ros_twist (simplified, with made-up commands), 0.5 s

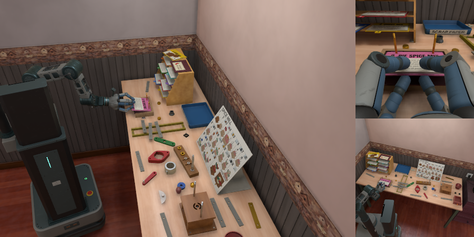R 55 -585 58, -21 -96 -20, -67 28 -69, 29, tips 0 -24 158, 24 0 157, 0 24 158, -24 0 158. Base. Camera -1553 -171 1184, 72 -34 -61, -42 -91 1

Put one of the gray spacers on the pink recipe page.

twist: {linear: {x: 0.007, y: 0.037, z: -0.020}, angular: {x: 0.00, y: 0.00, z: 0.00}}
gripper: {position: 0.029}
thumb: {thumb_x: 0.000, thumb_y: 0.000, thumb_z: 0.000}
index: {index_x: 0.000, index_y: 0.000, index_z: 0.000}
middle: {middle_x: 0.000, middle_y: 0.000, middle_z: 0.000}
ring: {ring_x: 0.000, ring_y: 0.000, ring_z: 0.000}
cmd_vel: {linear: {x: 0.000, y: 0.000}, angular: {z: 0.000}}
